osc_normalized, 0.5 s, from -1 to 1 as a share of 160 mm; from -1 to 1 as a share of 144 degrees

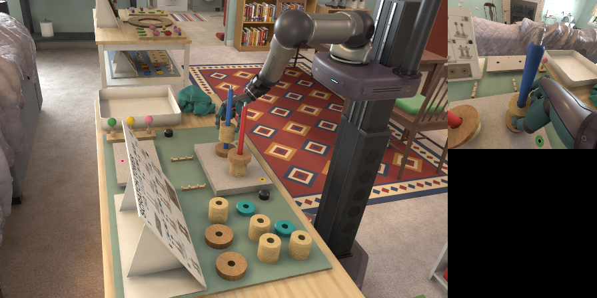R 452 -67 145, 25 40 -88, 85 -53 0, 35, tips 15 13 124, 15 80 125, 6 45 63, -10 42 56, -22 42 51. Base. Camera 881 1063 773, -30 -81 -51, -95 31 8

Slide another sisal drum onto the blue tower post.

[-0.002, -0.001, -0.149, 0.000, 0.000, 0.000, 0.59, 0.000, 0.000, 0.000, 0.000, 0.000, 0.000, 0.000, 0.000, 0.000, 0.000, 0.000, 0.000, 0.000, 0.000, 0.000, 0.000, 0.000, 0.000]
